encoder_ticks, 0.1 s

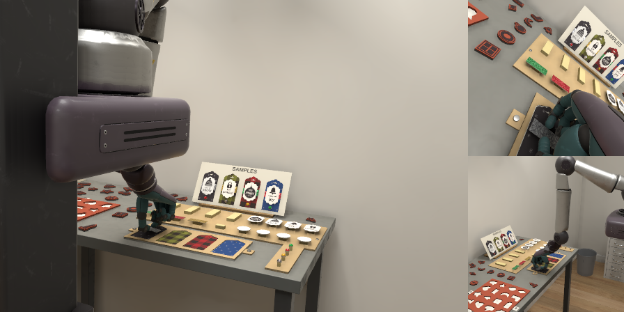R joints -22 71 6 108 33 -39 -9, 473 170 2, 0 0 -100, 100 -4 0, 5, tips 18 32 106, 18 61 107, 7 44 71, -10 41 63, -21 40 57. Torso joints 832. Base. Camera -393 -373 348, 92 36 -15, 37 -93 6
1793,2852,2114,3282,2427,1603,1950,5,18,32,106,18,61,107,7,44,71,-10,41,63,-21,40,57,832,0,0,2048

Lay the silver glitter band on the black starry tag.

1803,2855,2117,3280,2404,1609,1951,3,18,33,106,18,60,107,7,44,71,-10,41,63,-21,40,57,832,0,0,2048
